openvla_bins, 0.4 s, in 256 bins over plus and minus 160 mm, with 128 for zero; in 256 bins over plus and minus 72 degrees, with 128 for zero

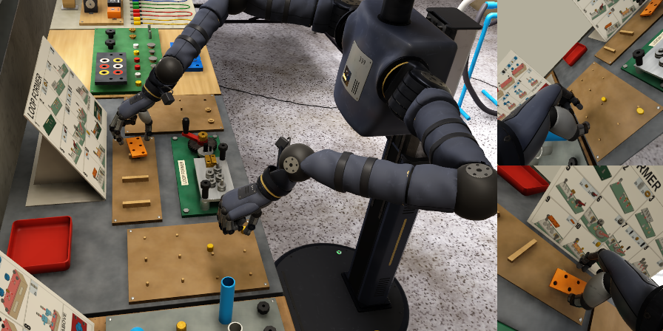R -321 -78 1458, -8 79 61, -96 10 -25, 55, tips 15 12 125, 24 82 125, 7 82 125, -10 40 66, -22 39 60. L -25 136 1107, -7 80 60, 100 4 7, 16, tips 15 -25 124, 15 -68 126, 7 -43 73, -10 -40 66, -21 -39 59. Base. Camera 890, 8 -79 -60

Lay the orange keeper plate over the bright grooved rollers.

130 138 136 128 121 123 148 128 128 128 128 128 128 128 128 128 128 128 128 128 128 128 128 128 128 128 128 128 42 128 128 128 128 128 128 128 128 128 128 128 128 128 128 128 128 128 128
